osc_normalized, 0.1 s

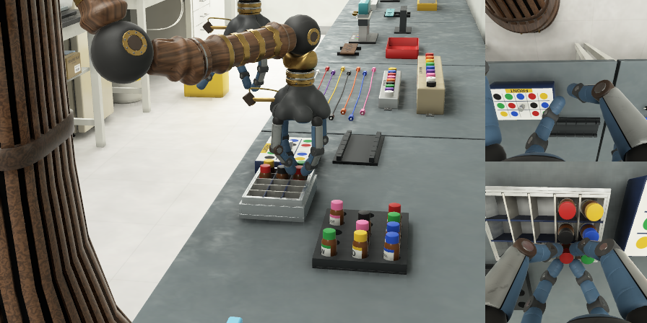R 551 -43 76, -1 0 -100, 74 67 -1, 22, tips 0 -21 178, 21 0 178, 0 21 179, -20 0 179. L 398 321 173, 1 0 -100, -65 76 0, 12, tips 0 16 179, 146 0 158, 0 -16 179, -146 0 158. Camera 676 -1697 625, -14 94 -31, 99 14 -2

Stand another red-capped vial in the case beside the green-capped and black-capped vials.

[0.000, -0.006, 0.018, 0.000, 0.000, 0.000, 0.72, 0.000, 0.000, 0.000, 0.000, 0.000, 0.000, 0.000, 0.000, 0.000, 0.000, 0.000, 0.000, 0.000, 0.000, 0.000, 0.000, 0.000, 0.000, 0.88, 0.000, 0.000, 0.000, 0.000, 0.000, 0.000, 0.000, 0.000, 0.000, 0.000, 0.000, 0.000]
